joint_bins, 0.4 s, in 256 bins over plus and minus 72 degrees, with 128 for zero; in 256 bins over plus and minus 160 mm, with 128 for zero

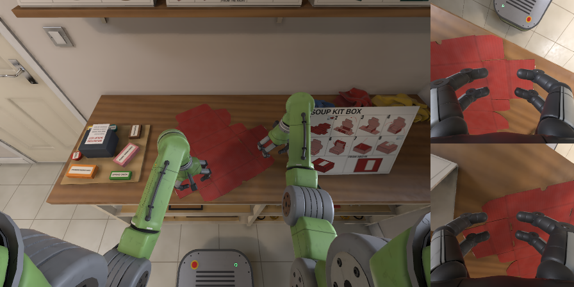R joints 9 -3 66 44 65 -145 -61, 520 -234 94, -6 14 -99, -37 92 15, 44, tips 18 -30 130, 18 30 131, -18 30 131, -18 -30 130. L joints -16 -47 87 69 53 -130 -3, 396 81 95, 6 -12 -99, -38 92 -14, 43, tips 18 30 131, 18 -30 131, -18 -30 131, -18 30 131. Torso joints 777. Base. Head 0 55. Camera 105 -1 753, 57 0 -82, 0 -100 0

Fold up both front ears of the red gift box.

130 142 112 126 123 133 108 87 128 128 128 128 128 128 128 128 128 128 128 128 113 123 126 131 118 139 148 88 128 128 128 128 128 128 128 128 128 128 128 128 128 128 128 128 128 128
